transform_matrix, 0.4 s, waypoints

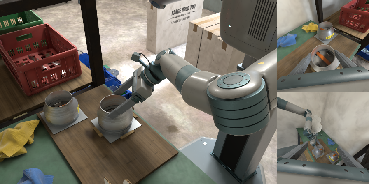R 376 -363 435, 57 71 -41, 81 -56 17, 128. L 568 -152 113, 59 -40 -70, -55 -83 1, 102. Camera 841 460 707, -41 -66 -63, -85 53 -1
right matrix: 0.109 0.813 0.572 0.376 0.427 -0.558 0.712 -0.363 0.898 0.166 -0.408 0.435; gripper: 0.128
left matrix: 0.586 -0.551 0.594 0.568 -0.382 -0.835 -0.397 -0.152 0.714 0.005 -0.700 0.113; gripper: 0.102

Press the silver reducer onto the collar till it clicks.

right matrix: 0.110 0.814 0.571 0.376 0.427 -0.557 0.712 -0.364 0.898 0.165 -0.409 0.435
left matrix: 0.584 -0.552 0.595 0.568 -0.384 -0.834 -0.395 -0.153 0.715 0.002 -0.700 0.098; gripper: 0.091
